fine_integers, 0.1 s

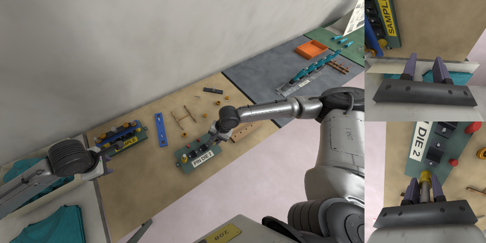R 342 -268 99, -13 18 -97, 80 60 0, 28. L 400 221 196, 0 0 -100, -100 0 0, 38. Base. Head -24 62. Camera 218 -26 701, 42 -19 -89, -41 -91 0
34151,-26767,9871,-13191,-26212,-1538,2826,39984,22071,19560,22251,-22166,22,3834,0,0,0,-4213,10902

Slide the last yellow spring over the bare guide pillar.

34178,-26713,9576,-13210,-26221,-1548,0,39985,22086,19551,22248,-22163,24,3834,1,-6,-1,-4211,10902
